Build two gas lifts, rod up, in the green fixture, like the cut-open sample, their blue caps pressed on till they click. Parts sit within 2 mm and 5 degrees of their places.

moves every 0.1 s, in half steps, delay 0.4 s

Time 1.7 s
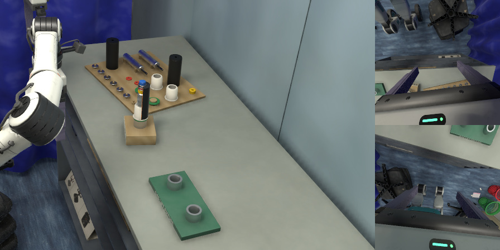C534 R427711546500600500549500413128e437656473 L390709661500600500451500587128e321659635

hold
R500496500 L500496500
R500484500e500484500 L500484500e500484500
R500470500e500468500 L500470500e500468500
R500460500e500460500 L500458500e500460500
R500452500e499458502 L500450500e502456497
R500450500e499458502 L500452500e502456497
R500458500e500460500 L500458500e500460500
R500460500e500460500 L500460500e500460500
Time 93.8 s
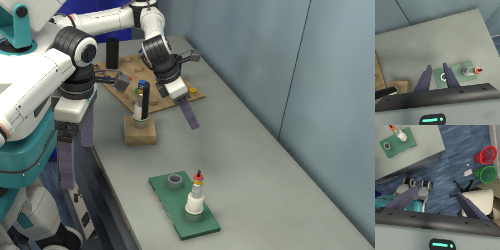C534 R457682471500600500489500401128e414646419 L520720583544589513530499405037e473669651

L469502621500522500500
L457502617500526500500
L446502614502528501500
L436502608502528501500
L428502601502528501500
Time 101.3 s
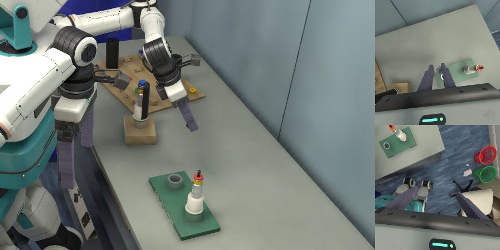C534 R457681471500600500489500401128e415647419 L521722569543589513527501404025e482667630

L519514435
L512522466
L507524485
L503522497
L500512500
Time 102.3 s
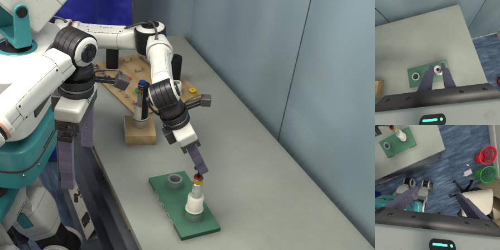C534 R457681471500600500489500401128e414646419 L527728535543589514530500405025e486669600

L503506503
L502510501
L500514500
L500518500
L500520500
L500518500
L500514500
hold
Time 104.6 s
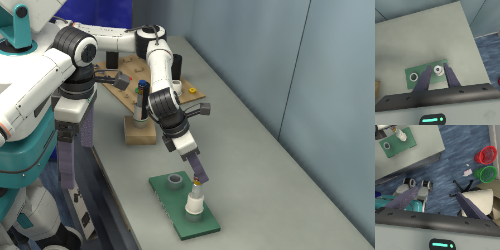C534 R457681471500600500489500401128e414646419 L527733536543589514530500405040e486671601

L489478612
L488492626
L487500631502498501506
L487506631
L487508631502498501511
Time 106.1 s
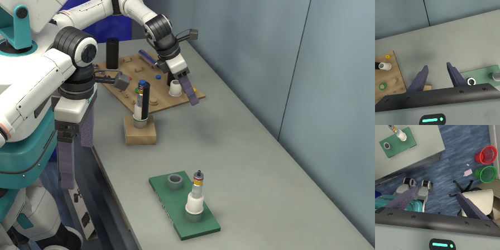C534 R457681471500600500489500401128e414647419 L519722618543589514532500405061e451672673

L487510631
L485510630
L486510628
L488512629
L485514630502498501500
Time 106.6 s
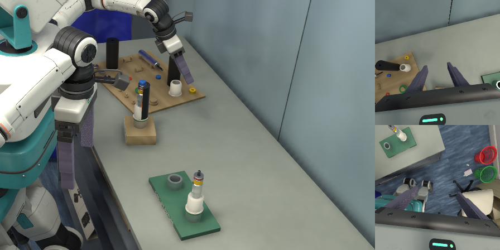C534 R457681471500600500489500401128e414647419 L515726658543589514532500405064e419678685

Re501500498 L485516630e479508501
L486518625
L488520619
L489526599
L493528572
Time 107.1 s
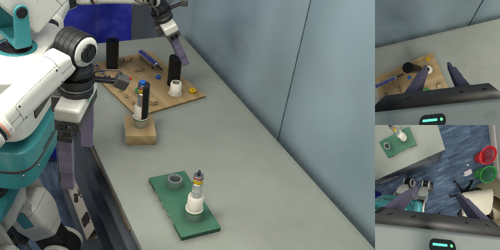C534 R457681471500600500489500401128e414647419 L511729691542589514533500405064e408678685

L498530537
L501530511
L502522501
L500510500501500498500
hold
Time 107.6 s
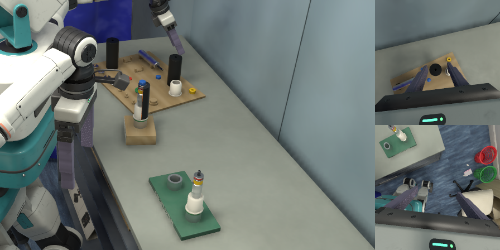C534 R457681471500600500489500401128e415647419 L508735720542590514533499406064e409679685

hold
hold
L500514497
L498528496
L497538497
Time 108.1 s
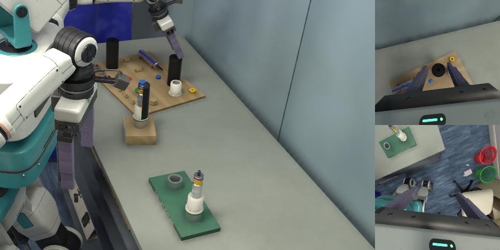C534 R457681471500600500489500401128e415647419 L508740722543589515533500406064e409678685

L498540499
L500534500
L500526500
L500518500
L500514500
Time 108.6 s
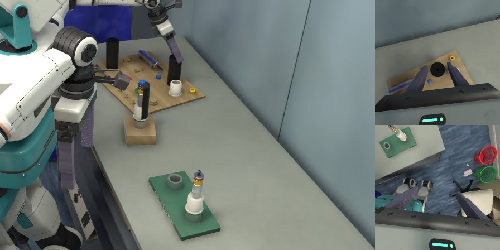C534 R457681471500600500489500401128e415647419 L508746721543589515533500406064e409678685

hold
hold
L500500500500500500460
L500500500500500500460
L500500500500500500460
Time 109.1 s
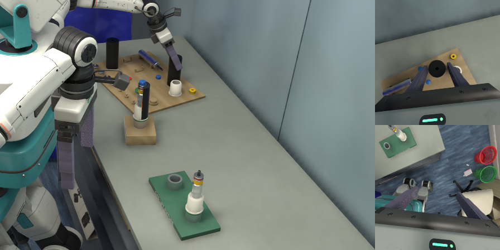C534 R457681471500600500489500401128e415647419 L508752721543589515533500406064e409678685

L500500500500500500460
L500500500500500500490
L500500500500500500490
L500500500500500500490
hold
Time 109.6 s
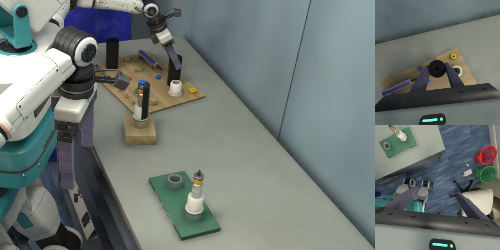C534 R457681471500600500489500401128e415647419 L508752721543589515533500406050e409678685

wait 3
L500480500
L501456498
L503426490e491504498
L503404474e491506498
L506402445e490504500
L511412414
L513432392
L513448379
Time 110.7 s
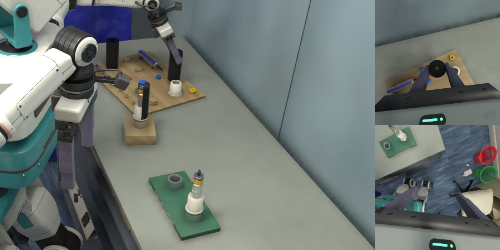C534 R457682471500600500489500401128e415647419 L508741719543589515533500406050e408679685

L514460372
L515468370
L515474370
L515476368497502500500
L515476368
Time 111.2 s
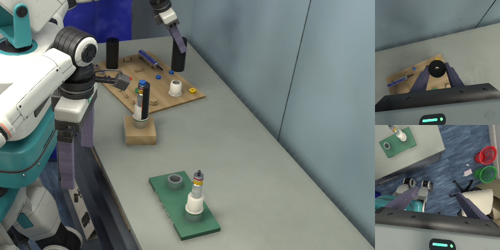C534 R457681471500600500489500401128e415647419 L510722696543589516533501406050e408678685

L513478369
L514480372500502500500
L514480372e592478469
L515480370e593466462
L513480369e596466452
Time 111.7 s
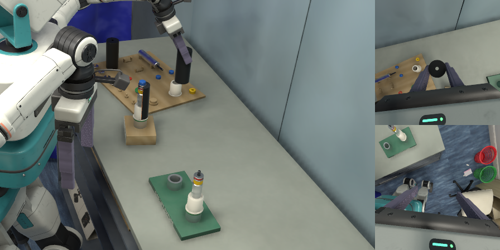C534 R457681471500600500489500401128e415647419 L514714657543589515533500406050e426675683

L512482371499502502500
L512482371
L514482372498502499500
L515482370
L513484369e571464400
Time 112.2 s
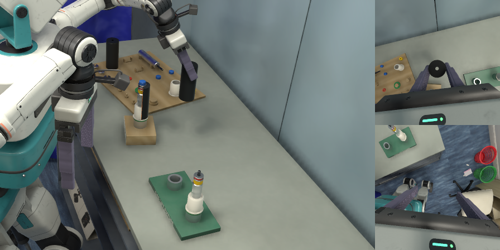C534 R457681471500600500489500401128e415647419 L518709625543589515532501405050e448669674

L513484369e554448395
L512484371e545456390
L512486371e539474385
L512490371e531484379
L514490372e520488380
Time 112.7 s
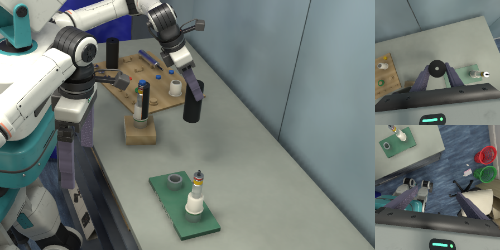C534 R457681471500600500489500401128e415647419 L522704585543589515531501405050e475658643

L513494382498502499500e510492389
L511500398
L507512428
L506520458
L504524485
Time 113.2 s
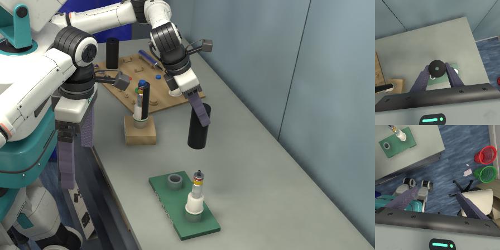C534 R457681471500600500489500401128e415647419 L525701553543589515532501405050e482653616

L501522498
L500512500
hold
hold
hold
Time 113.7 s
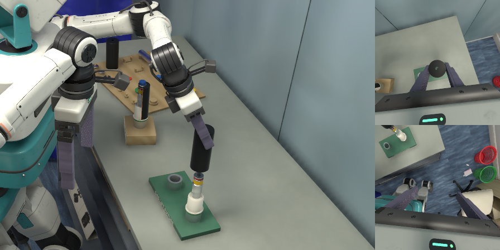C534 R457682471500600500489500401128e415647419 L527706535543589514531500405050e483655599

L500504503
L500512503
L502530501
L500550500
L500564500
L500568500
